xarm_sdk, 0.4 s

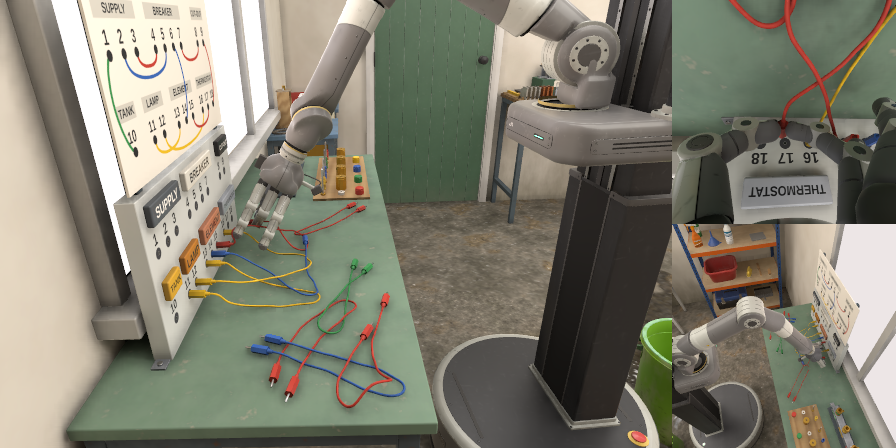R 755 -56 53, 52 4 -85, 3 100 6, 4, tips 0 -16 158, 30 108 169, 0 12 161, -30 99 175. Camera 623 925 479, -5 -91 -41, -100 7 -4
arm.set_servo_cartesian([755.5, -55.8, 53.0, 175.7, 31.5, 176.2])
arm.set_gripper_position(25)
arm.move_thumb(0.0, -16.0, 158.1)
arm.move_index(30.3, 107.6, 169.1)
arm.move_middle(0.0, 11.8, 160.6)
arm.move_ring(-30.3, 98.8, 174.9)

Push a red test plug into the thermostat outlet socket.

arm.set_servo_cartesian([771.6, -47.3, 53.5, 175.4, 31.0, 174.3])
arm.set_gripper_position(0)
arm.move_thumb(0.0, 3.6, 145.7)
arm.move_index(30.3, 95.9, 175.9)
arm.move_middle(0.0, -19.2, 137.5)
arm.move_ring(-30.3, 97.8, 175.5)
